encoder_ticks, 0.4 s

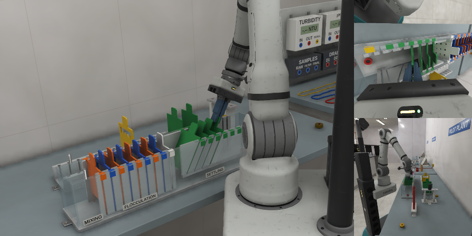R joints 81 8 133 29 60 -51, 200 -279 965, 38 33 -87, 66 56 50, 3. Torso joints 461. Base. Camera 138 931 1422, 14 -93 -35, -99 -13 -7
2970,2140,3558,2382,2727,1464,3,461,0,0,2048

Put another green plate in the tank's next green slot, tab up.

2966,2142,3561,2381,2720,1467,14,461,0,0,2048
